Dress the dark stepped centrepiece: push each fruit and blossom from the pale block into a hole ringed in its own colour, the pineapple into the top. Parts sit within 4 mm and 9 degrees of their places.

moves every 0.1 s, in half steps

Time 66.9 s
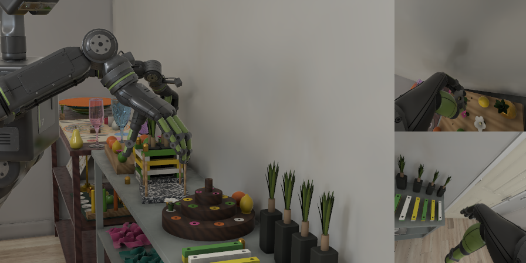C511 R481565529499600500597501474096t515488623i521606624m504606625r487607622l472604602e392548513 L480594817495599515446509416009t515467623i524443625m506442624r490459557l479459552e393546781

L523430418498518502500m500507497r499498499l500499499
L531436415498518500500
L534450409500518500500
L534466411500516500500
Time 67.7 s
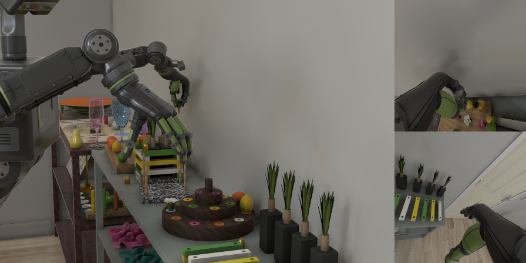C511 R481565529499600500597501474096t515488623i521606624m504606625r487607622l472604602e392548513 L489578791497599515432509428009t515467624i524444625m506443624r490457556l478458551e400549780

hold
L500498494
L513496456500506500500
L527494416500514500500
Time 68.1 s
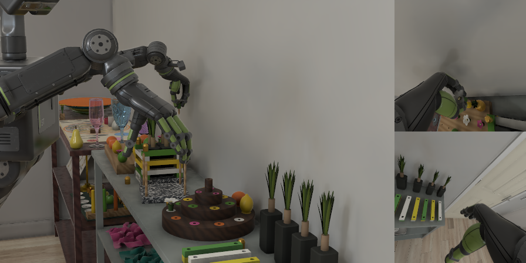C511 R481565529499600500597501474096t515488623i521606624m504606625r487607622l472604602e392548513 L490578788497599515431508429009t515467624i524444625m506443624r490457556l478458551e401549780

L534498397500516500500
L532502395500514500500
L530508394500514500500
L528510394500514500500
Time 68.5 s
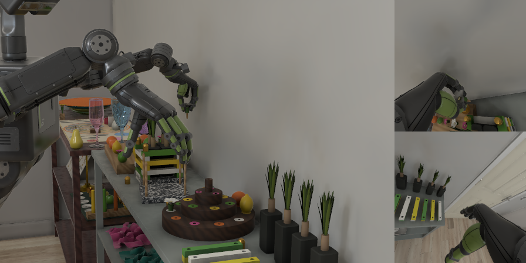C511 R481565529499600500597501474096t515488623i521606624m504606625r487607622l472604602e392548513 L498579766499599515423509437009t515467624i524444625m506443624r490457556l478458551e413554777

L526514396500514500500
L526514396498514500500e569520467
L526516396498512500500e567518465
L526518396500512500500
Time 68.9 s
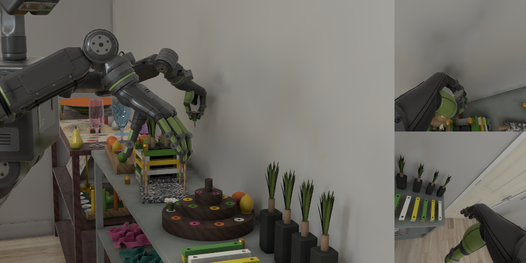C511 R481565529499600500597501474096t515488623i521606624m504606625r487607622l472604602e392548513 L504582744500599515417508445009t515467624i524444625m506443624r490457556l478458551e428559771

L526520394500512500500
L526520396500510500500
L524520398500510500500
L524522398498510498500
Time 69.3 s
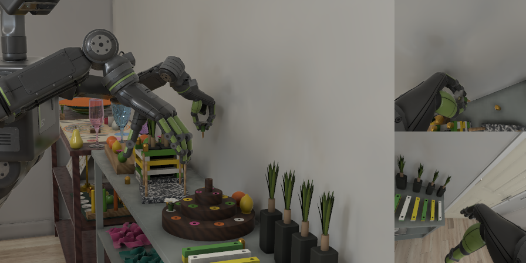C511 R481565529499600500597501474096t515488623i521606624m504606625r487607622l472604602e392548513 L510587721501599515413508451009t515467624i524444625m506443624r490457556l478458551e443565759

L524522398498510498500e557514435
L524522398500508500500e555510431
L524522400500508500500t500488497i498506498m500508497
L524524400500508500500
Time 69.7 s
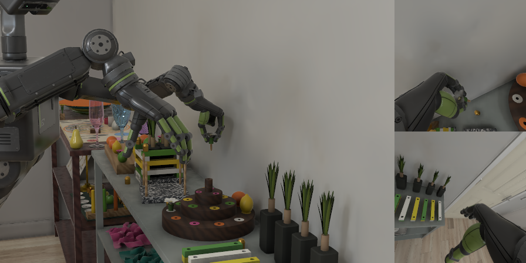C511 R481565529499600500597501474096t515488623i521606624m504606625r487607622l472604602e392548513 L516592699502599515410508457009t515467624i524444625m506443624r490457556l478458551e455568744

L524526400500508498500
L522526398498508498500
L522526398498506500500e534506413
L524526400500506500500e530502410
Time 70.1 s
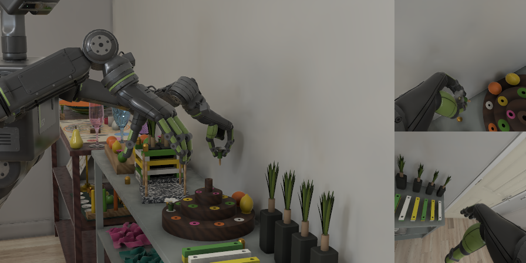C511 R481565529499600500597501474096t515488623i521606624m504606625r487607622l472604602e392548513 L522598676503599515408508462009t514467624i523444625m507443625r490457556l478458551e463570726

L524526402e522504410
L522530400498504498500e516506406
L522530402498504498500e510504404
L522532404500504498500e506498400
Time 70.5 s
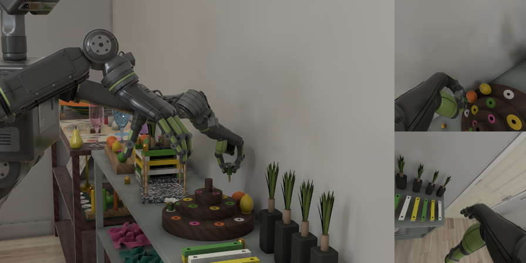C511 R481565529499600500597501474096t515488623i521606624m504606625r487607622l472604602e392548513 L528605655503599515407508465009t514467624i523444625m507443625r490457556l478458551e467571706

L520532408500504498500e500498400
L517530418e496490408
L513532436e493486424
L511528456e493484444
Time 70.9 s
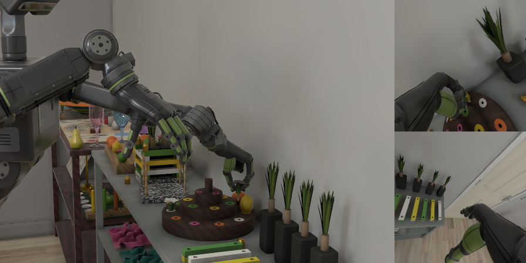C511 R481565528499600500597501474096t515488623i521606624m504606625r487607622l472604602e392548513 L532612638504599515406509466009t514467624i523444625m507443625r490457556l478458551e466569687

L504526480e495492470
L500522496e496498488
L498516504t500487496i499505498m499508495
L498510504
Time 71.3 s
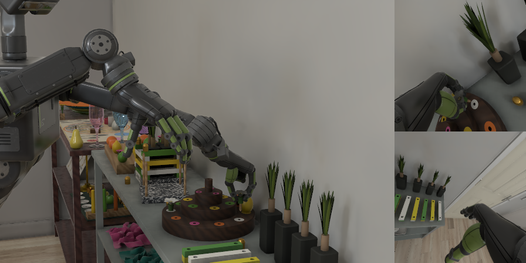C511 R481565529499600500597501474096t515488623i521606624m504606625r487607622l472604602e392548513 L533617634504599515406509466009t514467624i523444625m507443625r490457556l478458551e465568684

L498504502
hold
hold
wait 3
L498498504
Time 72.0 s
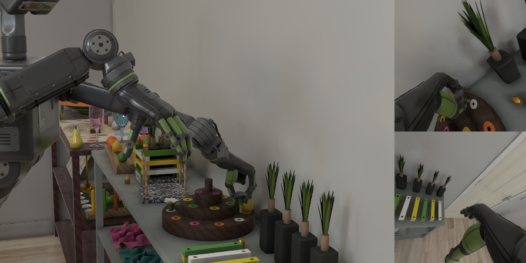C511 R481565529499600500597501474096t515488623i521606624m504606625r487607622l472604602e392548513 L533619634504599515406509466009t514467624i523444625m506443624r490457556l478458551e465569684

L498498506
hold
hold
hold
L496500504
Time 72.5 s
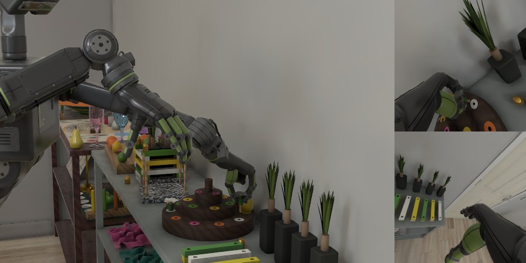C511 R481565529499600500597501474096t515488623i521606624m504606625r487607622l472604602e392548513 L533619634504599515406509466009t514467624i523444625m506443624r490457556l478458551e465569684

L496504504
L494506502
L494508502
L496510502
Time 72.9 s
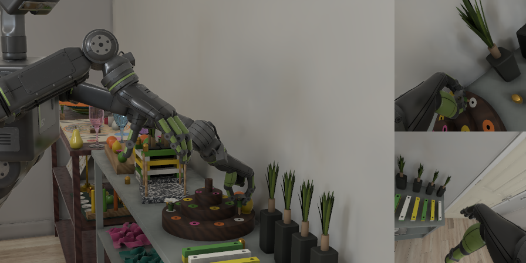C511 R481565529499600500597501474096t515488623i521606624m504606625r487607622l472604602e392548513 L532620634504599515406509466009t514467624i523444625m506443624r490457556l478458551e465570684

L498510504
L496508502
L496508502
L498508502
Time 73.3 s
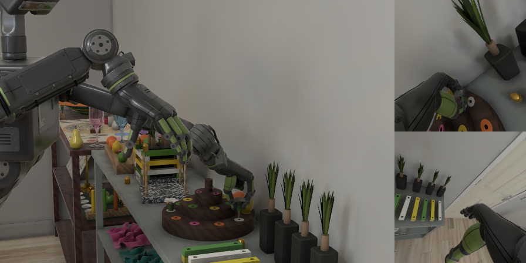C511 R481565529499600500597501474096t515488623i521606624m504606625r487607622l472604602e392548513 L532623634504599515406509466009t514467624i523444625m506443624r490457556l478458551e465571684

L498508502
L498510502
L498510502
L500510504
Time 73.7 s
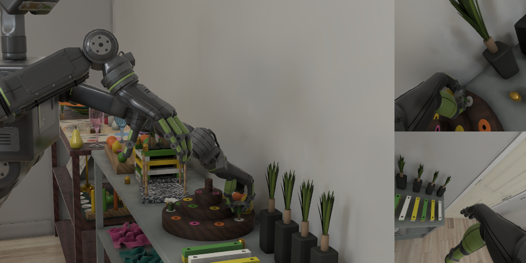C511 R481565529499600500597501474096t515488623i521606624m504606625r487607622l472604602e392548513 L532625634504599515406509466008t514467624i523444625m506443624r490457556l478458551e464572684

L500510504
L498510504
L498510502
L498510502
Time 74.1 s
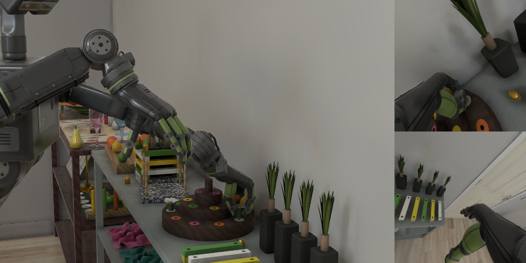C511 R481565529499600500597501474096t515488623i521606624m504606625r487607622l472604602e392548513 L533628634504599515406509466008t514467624i523444625m506443624r490457556l478458551e464573683

L498510504
L498510504
L500510504
L498510502
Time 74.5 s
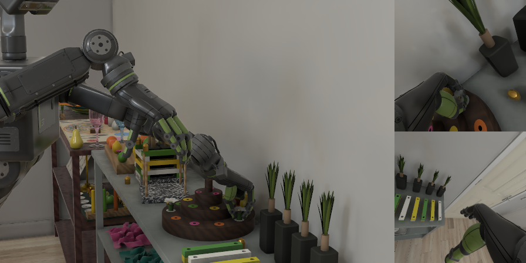C511 R481565529499600500597501474096t515488623i521606624m504606625r487607622l472604602e392548513 L533630634504599515406509466008t514466623i523444624m506443624r490457556l478458551e463574683

L498510504
L498510504
L498498502
hold
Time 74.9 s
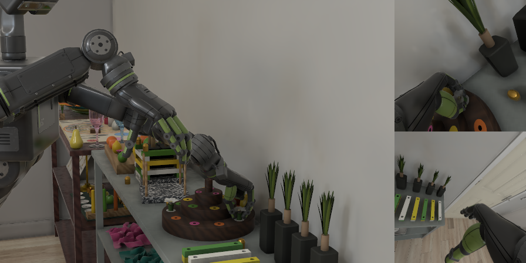C511 R481565529499600500597501474096t515488623i521606624m504606625r487607622l472604602e392548513 L533630634504599515406509466008t513466623i523444624m506443624r490457556l478458551e463574682

hold
Lt502489497i499504499m500509496
hold
hold
L498498504t500494498i500502499m499505498
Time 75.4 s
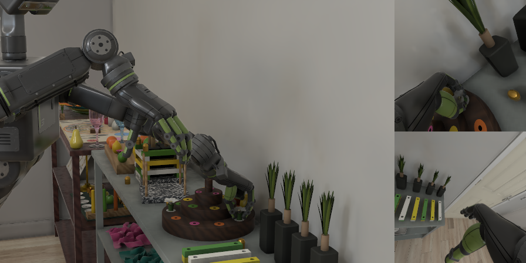C511 R481565529499600500597501474096t515488623i521606624m504606625r487607622l472604602e392548513 L533630634504599515406509466008t514466623i523444625m507443624r490457556l478458551e463574682

Lt500499500i500501500m499501500
Lt500502500i500498500m500498500
Lt500504500i500496500m500496500
Lt500509500i501488500m500489500r500501502l500501501
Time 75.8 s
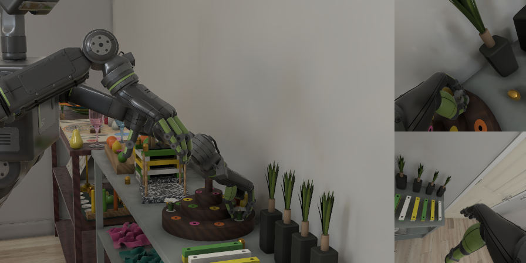C511 R481565529499600500597501474096t515488623i521606624m504606625r487607622l472604602e392548513 L533630635504599515406509466013t514469624i524442625m506441624r490457556l478458551e463575683

Lt501520500i500477500m500478501r500501504l500502504
Lt501516500m500482501l501503504
L498494502t501511500i499488500r500501506l501501505
L498488502t501506500m500497500
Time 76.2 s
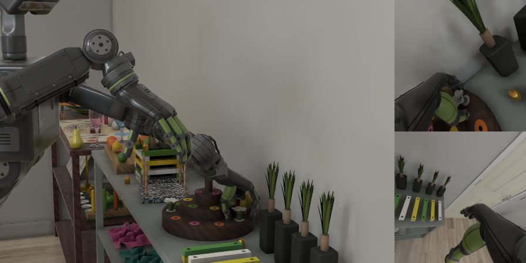C511 R481565529499600500597501474096t515488623i521606624m504606625r487607622l472604602e392548513 L533630635504599515406509466051t515486624i524420625m506421625r490459561l478461555e463574683

L498478502t500502500m500499500r500501505l500500503
L498464502t500500501
L498452504l500500502e510470508
L496440516r500500501e518458520
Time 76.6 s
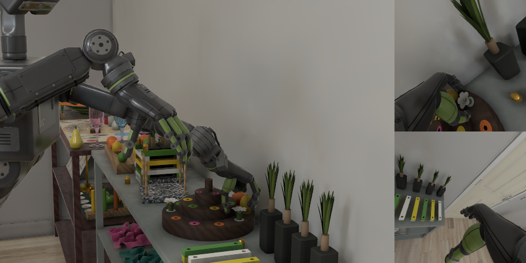C511 R481565529499600500597501474096t515488623i521606624m504606625r487607622l472604602e392548513 L533623635504599515406509466054t515488624i523419625m506420625r490460565l478461558e465571685

L489432532t500499500l501500501e519460540
L483430560500498502500
L479430582
L476438596
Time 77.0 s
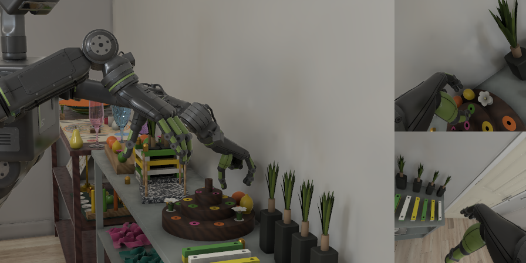C511 R481565529499600500597501474096t515488623i521606624m504606625r487607622l472604602e392548513 L530609646504599514406509466053t515487625i523419625m506420625r490460566l479461559e468564699

L474444600
L472452602500498500500e492478598
L470456604
L470458606502498502500
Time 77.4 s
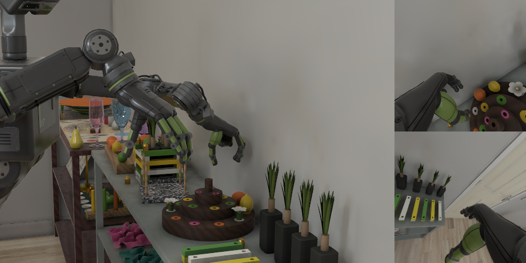C511 R481565529499600500597501474096t515488623i521606624m504606625r487607622l472604602e392548513 L525599664504599514407509465053t515487625i523419625m506420625r490460566l479461559e466560722

L470462604502498502500
L468464605
L468464605500496500500
L468466605e453480585
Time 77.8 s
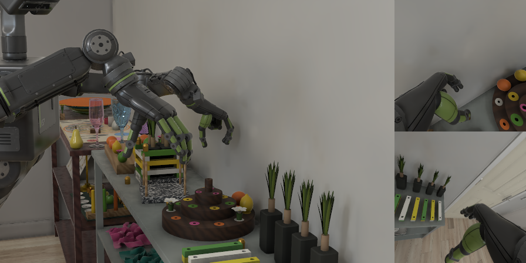C511 R481565529499600500597501474096t515488623i521606624m504606625r487607622l472604602e392548513 L517590689504599515407509464053t515487625i523419625m506420625r490460566l479461559e459558741

L468468605500496502500
L466468605
L466468605500498500500
L466468605502496500500
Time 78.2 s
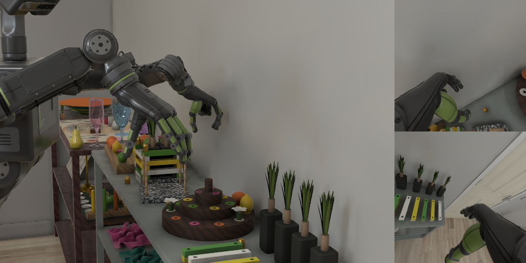C511 R481565529499600500597501474096t515488623i521606624m504606625r487607622l472604602e392548513 L510584711504599515408509462053t515487625i523419625m506420625r490460566l479461559e445554759

L464470605
L464470605500496500500e419480561
L464472599500496500500
L477482560
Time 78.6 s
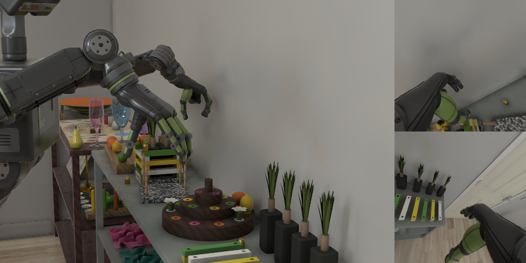C511 R481565529499600500597501474096t515488623i521606624m504606625r487607622l472604602e392548513 L502578733503599516409509459053t515487625i523419625m506420625r490460566l479461559e428551771

L492492520
hold
hold
L498498500
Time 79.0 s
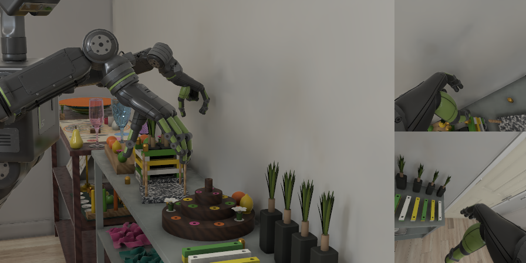C511 R481565529499600500597501474096t515488623i521606624m504606625r487607622l472604602e393548513 L502577736503599516409509459053t515487625i523419625m506420625r490460566l479461559e426551772

hold
L496498502
hold
hold
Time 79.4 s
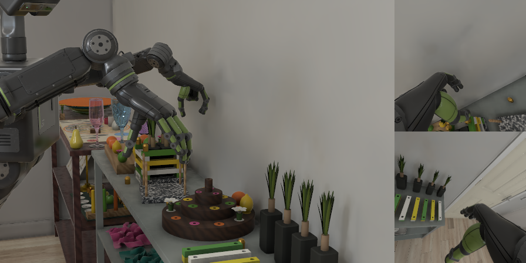C511 R481565529499600500597501474096t515488623i521606624m504606625r487607622l472604602e392548513 L501577736503599516409509459053t515487625i523419625m506420625r490460566l479461559e426551772

L481488542500498500500
L465476583502496500500
L454470605502494500500
L454470603500496500500
